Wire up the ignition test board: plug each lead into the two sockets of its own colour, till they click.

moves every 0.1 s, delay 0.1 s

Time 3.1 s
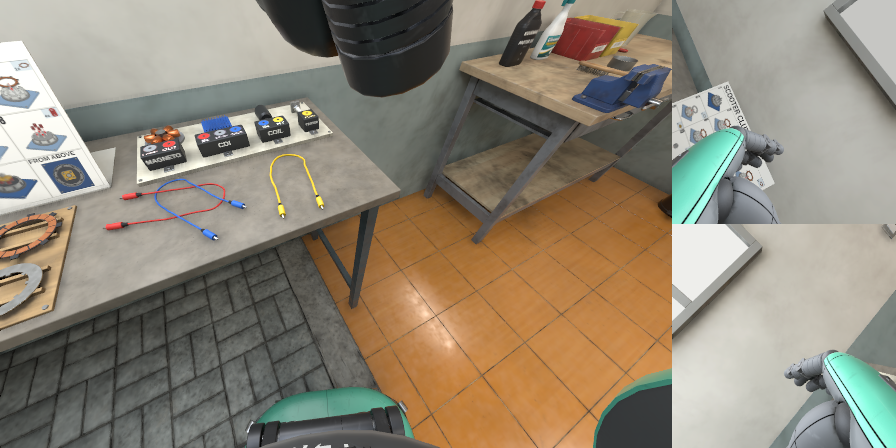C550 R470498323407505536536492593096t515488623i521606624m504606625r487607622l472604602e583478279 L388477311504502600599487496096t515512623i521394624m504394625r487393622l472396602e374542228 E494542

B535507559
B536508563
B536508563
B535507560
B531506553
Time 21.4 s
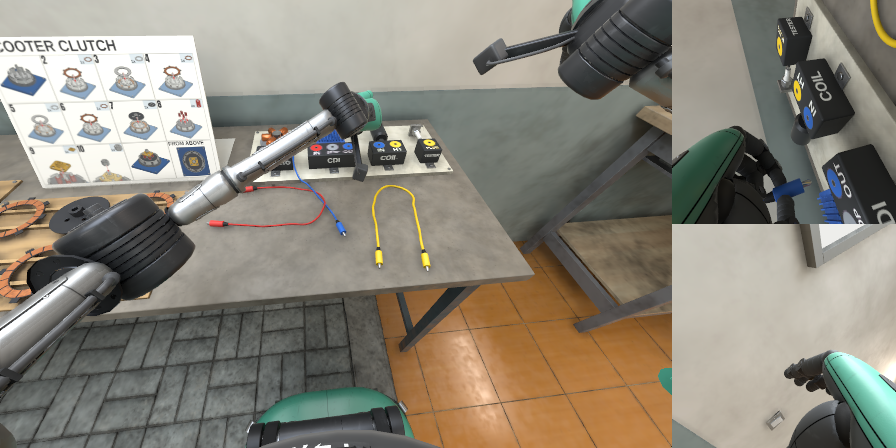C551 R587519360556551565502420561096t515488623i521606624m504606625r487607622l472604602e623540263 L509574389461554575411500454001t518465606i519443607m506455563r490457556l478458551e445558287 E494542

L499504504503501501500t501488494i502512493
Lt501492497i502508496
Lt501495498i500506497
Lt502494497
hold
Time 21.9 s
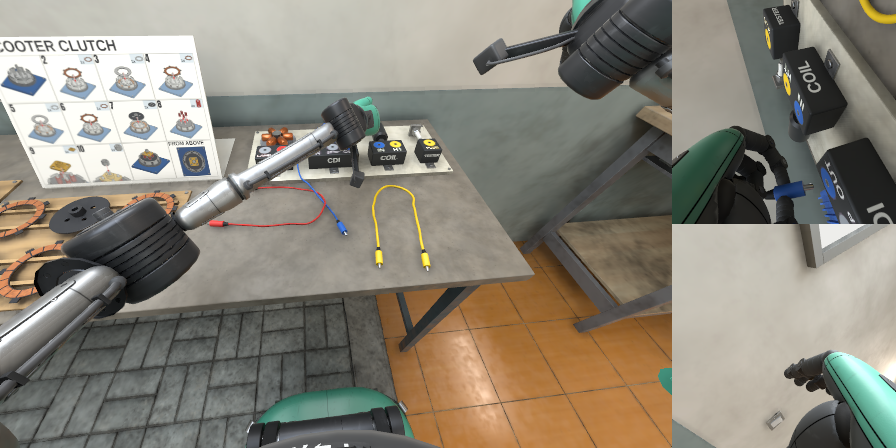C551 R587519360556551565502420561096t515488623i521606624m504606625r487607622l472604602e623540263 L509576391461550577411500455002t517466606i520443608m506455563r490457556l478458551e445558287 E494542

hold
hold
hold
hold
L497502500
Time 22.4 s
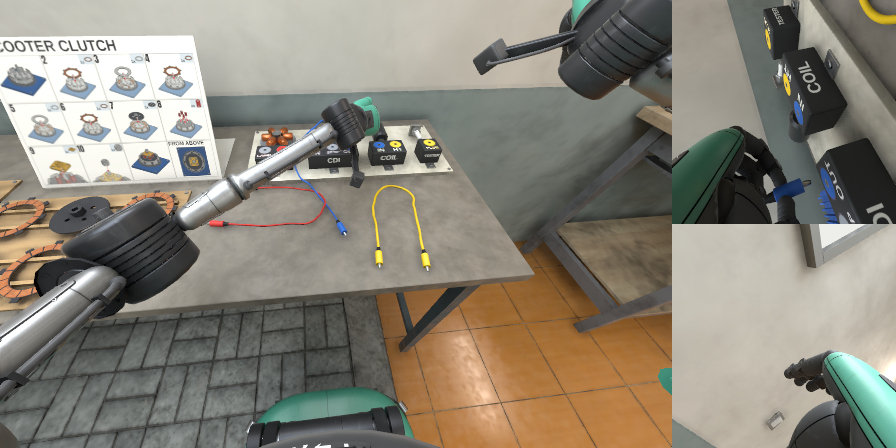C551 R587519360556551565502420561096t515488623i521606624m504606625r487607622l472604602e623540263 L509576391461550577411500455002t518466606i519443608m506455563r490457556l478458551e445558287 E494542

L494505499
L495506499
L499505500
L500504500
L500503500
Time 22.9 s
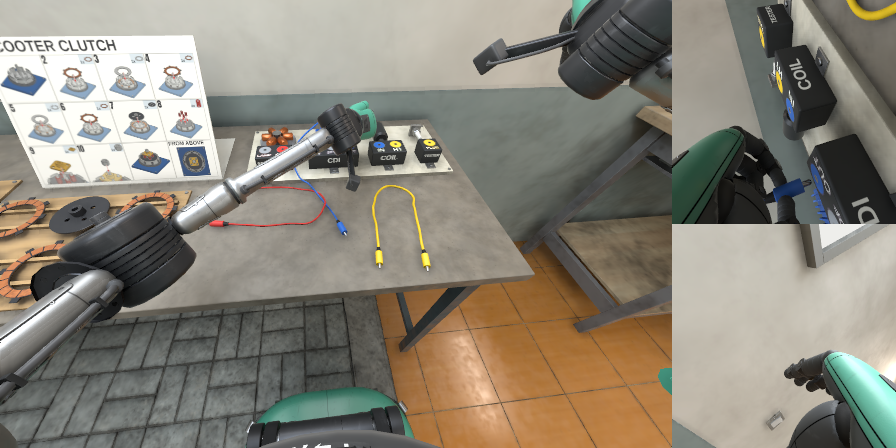C551 R587519360556551565502420561096t515488623i521606624m504606625r487607622l472604602e623540263 L508578391461550577411500455002t518466606i519443608m506455563r490457556l478458551e444560286 E494542

L500503500
L500504499501500499500
L500505498502500498500
L499507497502500497500
L499509498501500496500t501492497i501508496
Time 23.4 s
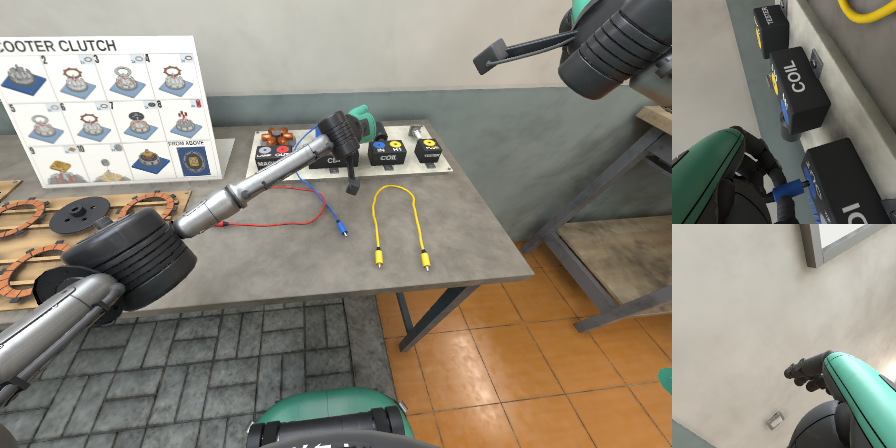C551 R587519360556551565502420561096t515488623i521606624m504606625r487607622l472604602e623540263 L508580391462550578411502455002t518466606i518443608m506455563r490457556l478458551e443561286 E494542

L499510498501500496500t502491496i502509495
Lt502489495i502511494
Lt503488494i503512492
Lt503487493i503513491
Lt503486493i503514491
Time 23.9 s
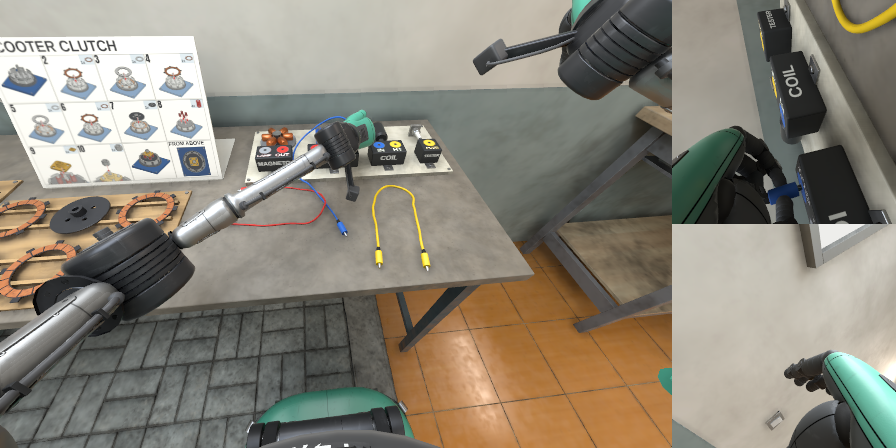C551 R587519360556551565502420561096t515488623i521606624m504606625r487607622l472604602e623540263 L508582390465550579411508455001t517465606i518443608m506455563r490457556l478458551e442564284 E494542

L499505501t504483491i504516489
L499507501499500501500t504478487i505521485
L499510501499500502500i505521484
L499513501t505477486i506523483
L499513501499499501500
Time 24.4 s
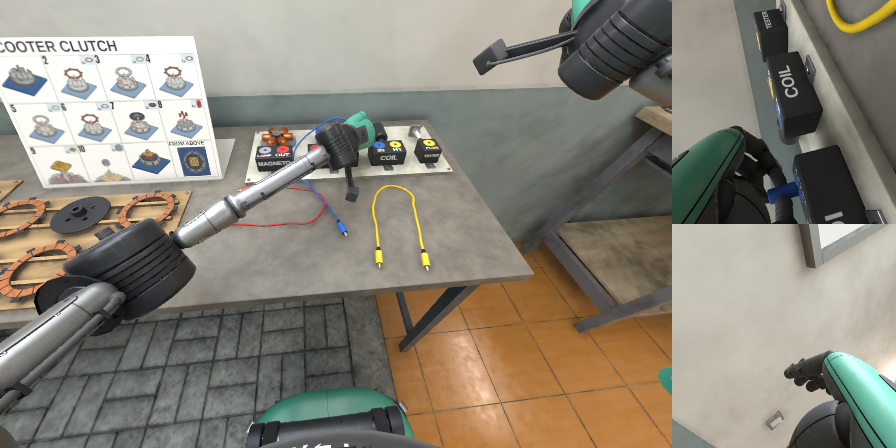C551 R587519360556551565502420560096t515488623i521606624m504606625r487607622l472604602e623540263 L508583390464549579411507455001t516465605i518443608m506455563r490457556l478458551e442564285 E494542

L499512501
hold
L498512501t505477485i505523483
hold
L498511501
L499507501498500502500
L499503501498500503500
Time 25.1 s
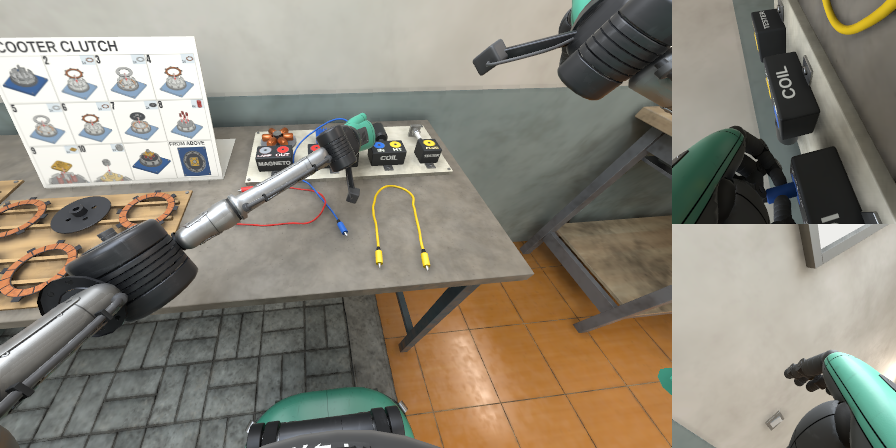C550 R587519360556551565502420560096t515488623i521606624m504606625r487607622l472604602e623540263 L508584390464549579411507455001t515464605i518442608m506455563r490457556l478458551e443564285 E494542

L500498502498500504500
L500495502498500504500
L500495501
hold
hold
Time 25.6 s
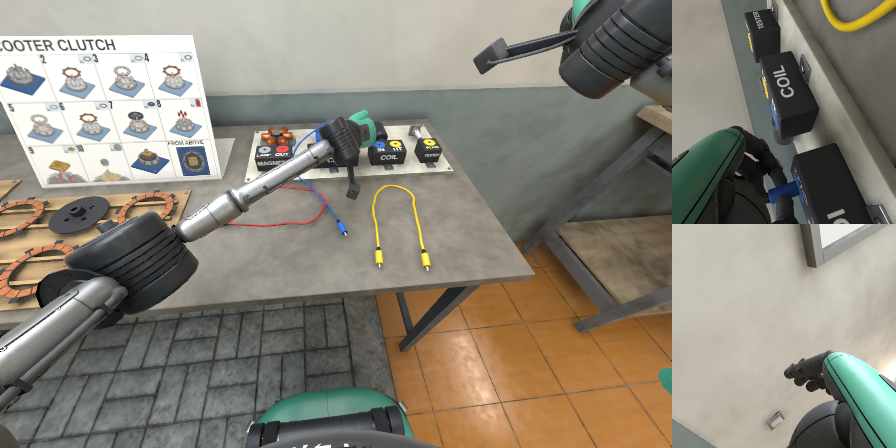C551 R587519360556551565502421561096t515488623i521606624m504606625r487607622l472604602e623540262 L508583390461550577411500455001t517465606i519443608m506455563r490457556l478458551e443562285 E494542

hold
L500497500t501487493i502513492
L500498500t499500500i500501500
Lt500501500i500499500
L499499500t500502500i499498500
Lt499502499i499498499
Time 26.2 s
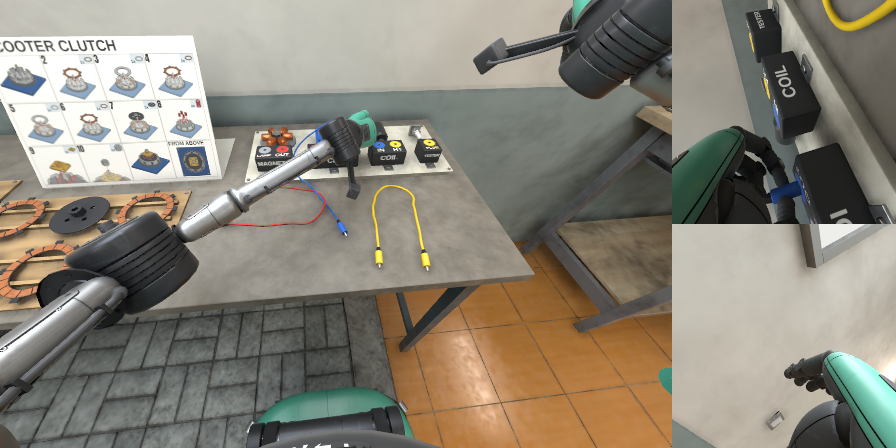C551 R587519360556551565502420561096t515488623i521606624m504606625r487607622l472604602e623540263 L508582390461550578411501455002t518466607i519442609m506455563r490457556l478458551e444562285 E494542

Lt499503500i499498499
L501499497t499509500i498491499m500501504r500501504l500501503
L503496493t500507500i498491499m500502507
L505491488t500504500i499494500m500502508r500502507l501502506
L507487483m500500506l500501503
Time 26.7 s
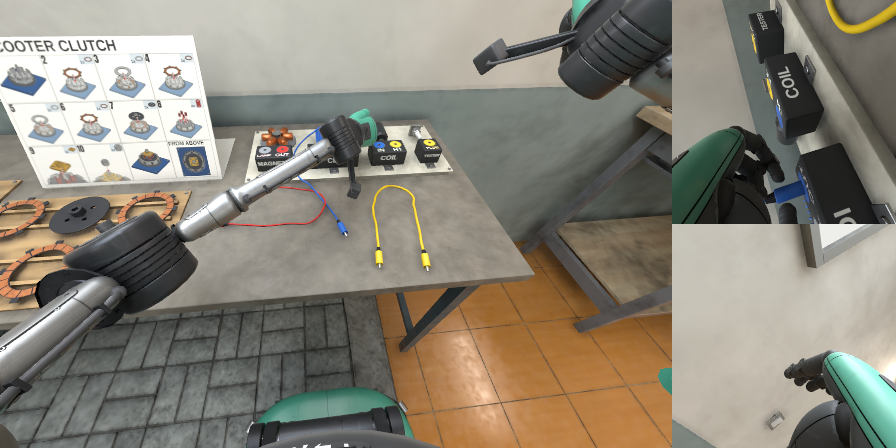C551 R587519360556551565502420561096t515488623i521606624m504606625r487607622l472604602e623540263 L508581389461550578411501455014t517474606i518434608m506457566r490458559l478459553e443562285 E494542

L509484477497500499500m500499504r499500503
L511482472495500498500t500499500m500499503r500500502l500500502
L513480465492500496500r500500502e496496503
L512479461488500495500
L508482463486500494500r500500502l500500502
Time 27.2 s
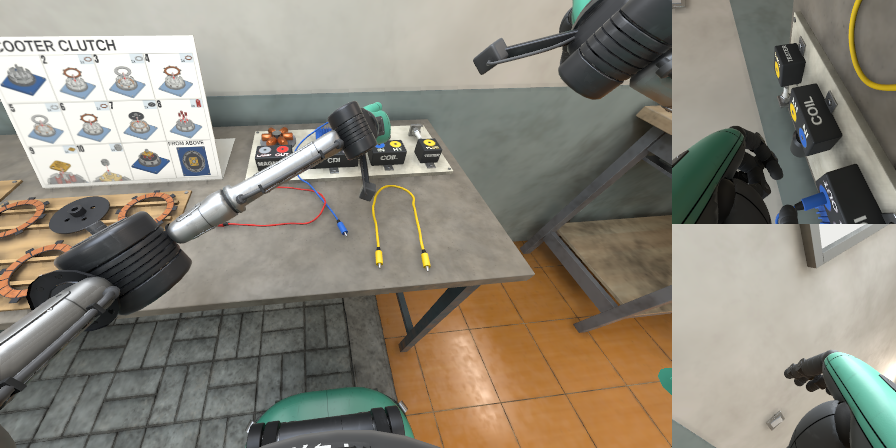C551 R587518360556551565502421561096t515488623i521606624m504606625r487607622l472604602e623540263 L515571373464558573410501455015t517474606i517432608m506456574r490459565l478460558e441561285 E494542

L505486468485500494500
L499493476483500493500
L494498482482500493500r500501500l501501501
L490503487482500492500
L489504488482501492500
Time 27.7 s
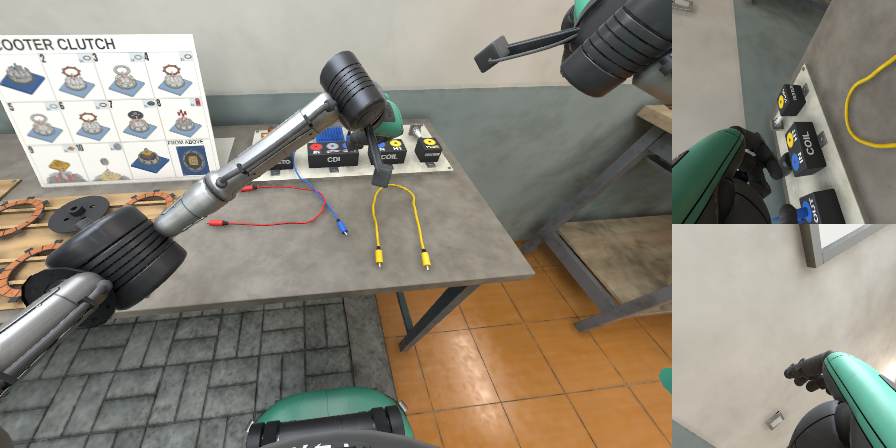C551 R587518360556551565502420561096t515488623i521606624m504606625r487607622l472604602e623540263 L516567359472579555410499456014t517473606i517432608m506456574r490459566l478461559e440560285 E494542

L489504488482501492500
L490504488482500492500
L490504489482500492500
L489504489482501493500e492498499
L489505489482501493500e488495500
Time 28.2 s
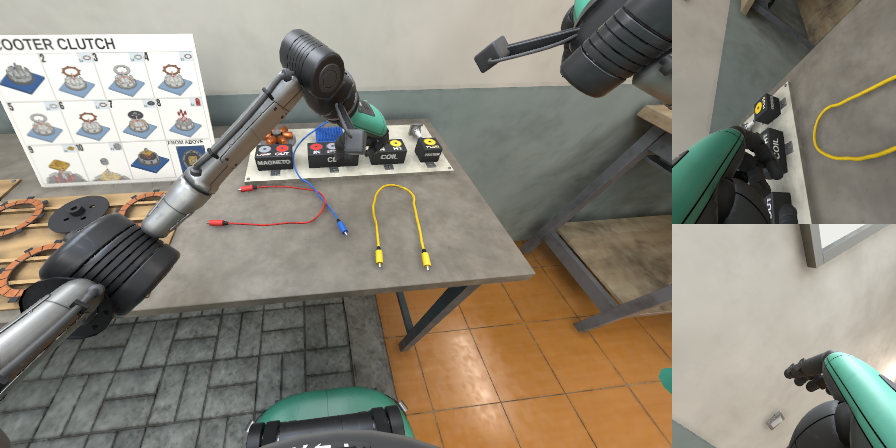C551 R587518360556551565502420561096t515488623i521606624m504606625r487607622l472604602e623540263 L511570351487596526410499457014t517473606i517432608m506456574r490460566l479461560e437563284 E494542

L489504489482500492500e490498499
L489505488482500492500
L490505488482501492500
L490506488482501492500e492501498
L490506489483500493500e489499498
